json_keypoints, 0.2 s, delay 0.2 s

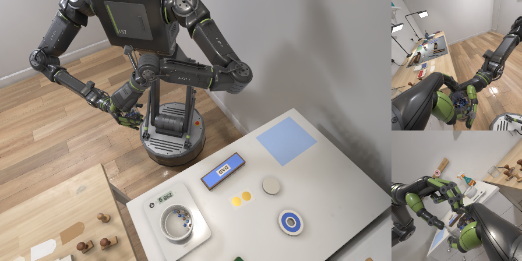R 368 91 141, -34 94 1, 94 34 -1, 47, tips 15 21 125, 21 102 125, 4 65 125, -12 74 122, -28 102 104. L 380 56 189, -22 -27 -94, -77 64 0, 42, tips 16 -18 124, 24 -71 125, 6 -79 126, -10 -43 56, -22 -42 51. Camera 791 466 799, -50 -17 -85, -25 97 -5
{"right": {"points": [408.8, -22.2, 140.7, 336.6, 79.2, 141.6, 399.4, 102.0, 141.2], "thumb": [15.4, 21.5, 124.6], "index": [21.1, 102.0, 125.5], "middle": [4.2, 64.6, 125.5], "ring": [-12.2, 74.3, 121.8], "little": [-27.6, 101.7, 103.7]}, "left": {"points": [406.8, 87.9, 301.8, 356.4, 75.9, 189.3, 403.8, 36.1, 189.3], "thumb": [16.5, -18.3, 124.1], "index": [24.2, -71.4, 124.8], "middle": [6.3, -79.0, 125.6], "ring": [-10.0, -43.0, 55.5], "little": [-22.2, -42.2, 50.9]}}

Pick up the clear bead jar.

{"right": {"points": [408.4, -22.1, 140.8, 347.9, 83.6, 141.7, 387.5, 97.9, 141.5], "thumb": [16.5, 43.2, 118.3], "index": [21.0, 87.7, 128.8], "middle": [4.1, 55.9, 122.6], "ring": [-12.2, 74.7, 121.2], "little": [-27.7, 101.8, 104.2]}, "left": {"points": [406.8, 87.8, 302.1, 362.6, 71.0, 189.4, 398.5, 40.8, 189.5], "thumb": [17.0, -56.6, 111.0], "index": [21.5, -57.0, 120.5], "middle": [6.2, -54.1, 116.8], "ring": [-10.1, -43.2, 55.2], "little": [-21.9, -42.2, 51.0]}}
